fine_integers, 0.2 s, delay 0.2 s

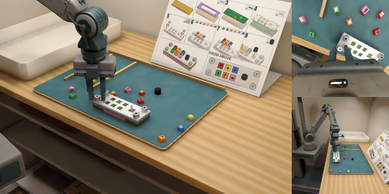R 408 -161 832, 0 0 -100, 67 -74 0, 24. Camera -167 -991 1428, 58 63 -52, 73 -68 0
40777,-16130,83163,29314,11218,-70,2419

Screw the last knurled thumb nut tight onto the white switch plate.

40754,-16039,83184,20358,23962,-91,2419
